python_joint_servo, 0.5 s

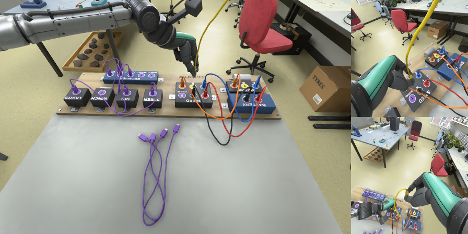R joints 129 27 -62 65 81 -97 55, 580 -105 481, 6 39 -92, 99 -13 1, 0, tips 14 36 125, 16 57 126, 7 45 64, -10 43 57, -22 42 51. L joints 107 28 -95 88 89 -45 48, 586 -59 116, -17 -38 -91, -92 38 1, 1, tips 15 -35 124, 16 -56 126, 7 -44 64, -10 -41 57, -22 -41 52. Torso joints 197. Base. Head 0 40. Camera 163 0 398, 64 0 -77, 0 -100 0
right.servo_j([2.251, 0.470, -1.086, 1.133, 1.416, -1.686, 0.960])
right.gripper.move(0.000)
right.move_thumb(0.014, 0.036, 0.125)
right.move_index(0.016, 0.057, 0.126)
right.move_middle(0.007, 0.045, 0.064)
right.move_ring(-0.010, 0.043, 0.057)
right.move_little(-0.022, 0.042, 0.051)
left.servo_j([1.864, 0.493, -1.666, 1.527, 1.548, -0.788, 0.832])
left.gripper.move(0.001)
left.move_thumb(0.015, -0.035, 0.124)
left.move_index(0.016, -0.056, 0.126)
left.move_middle(0.007, -0.044, 0.064)
left.move_ring(-0.010, -0.041, 0.057)
left.move_little(-0.022, -0.041, 0.052)
torso.move(0.197)
base.move(0.000, 0.000, 0.000)
head.move(0.000, 0.697)

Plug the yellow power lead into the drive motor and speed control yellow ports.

right.servo_j([2.171, 0.550, -1.065, 1.218, 1.437, -1.640, 0.924])
right.move_thumb(0.016, 0.046, 0.122)
right.move_index(0.017, 0.047, 0.123)
right.move_middle(0.007, 0.045, 0.063)
right.move_ring(-0.010, 0.043, 0.056)
right.move_little(-0.021, 0.041, 0.051)
left.servo_j([1.835, 0.459, -1.713, 1.480, 1.507, -0.735, 0.877])
left.gripper.move(0.000)
left.move_thumb(0.016, -0.042, 0.122)
left.move_index(0.017, -0.048, 0.123)
left.move_middle(0.007, -0.045, 0.063)
left.move_ring(-0.010, -0.042, 0.057)
left.move_little(-0.021, -0.041, 0.051)
head.move(0.003, 0.695)
